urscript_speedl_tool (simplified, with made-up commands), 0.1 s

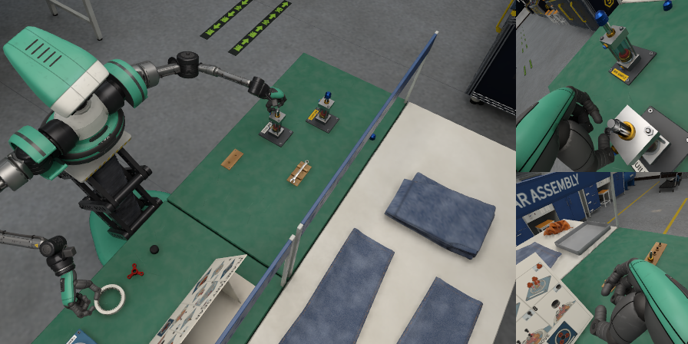R -469 1302 361, 72 67 -18, -25 1 -97, 6, tips 17 32 106, 18 62 108, 7 43 74, -9 40 66, -22 39 59. L 103 1440 1279, 0 100 -1, -79 0 -62, 7, tips 17 -31 107, 18 -63 107, 7 -43 73, -10 -41 63, -22 -40 56. Base. Camera 1574, 1 84 55, 100 -2 0

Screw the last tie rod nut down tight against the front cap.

right: speedl(in_tool([0.000, 0.000, 0.000, 0.00, 0.00, 0.00]), a=5)
right: rq_move(238)
right: set_thumb([0.000, 0.000, 0.000])
right: set_index([0.000, 0.000, 0.000])
right: set_middle([0.000, 0.000, 0.000])
right: set_ring([0.000, 0.000, 0.000])
right: set_little([0.000, 0.000, 0.000])
left: speedl(in_tool([0.000, 0.011, 0.021, 0.00, 0.00, -1.38]), a=5)
left: rq_move(237)
left: set_thumb([0.000, 0.000, 0.000])
left: set_index([0.000, 0.000, 0.000])
left: set_middle([0.000, 0.000, 0.000])
left: set_ring([0.000, 0.000, 0.000])
left: set_little([0.000, 0.000, 0.000])
set_base([0.000, 0.000, 0.00])
